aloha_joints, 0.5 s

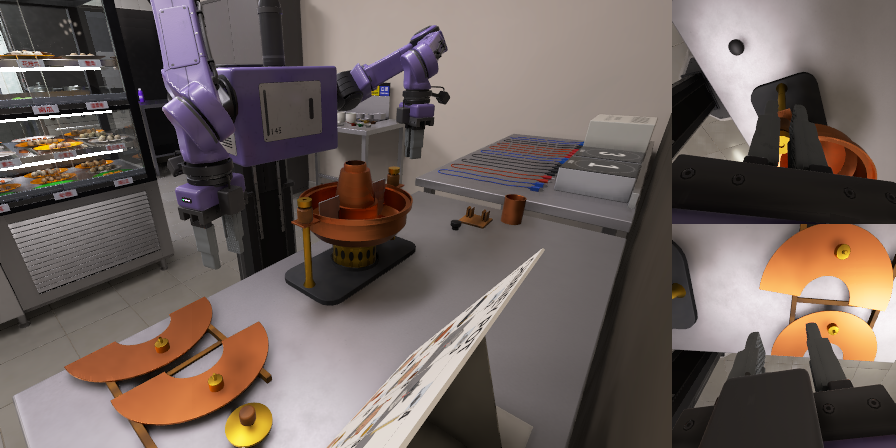R joints 151 11 -16 105 12 -51 -27, 474 -384 183, 0 0 -100, 39 -92 0, 44. L joints 133 48 57 120 86 93 101, 420 168 248, 1 0 -100, 92 -39 1, 14. Torso joints 725. Base. Camera 970 -562 455, -70 59 -41, 65 76 -2
[2.314, 0.842, 1.002, 2.097, 1.501, 1.629, 1.756, 0.15, 2.630, 0.186, -0.274, 1.837, 0.206, -0.895, -0.471, 0.47, 0.725, 0.000, 0.000, 0.000]

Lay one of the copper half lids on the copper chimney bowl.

[2.439, 1.105, 0.796, 2.109, 1.368, 1.714, 1.077, 0.15, 2.509, 0.349, -0.201, 1.664, 0.037, -0.919, -0.822, 0.47, 0.725, 0.000, 0.000, 0.000]
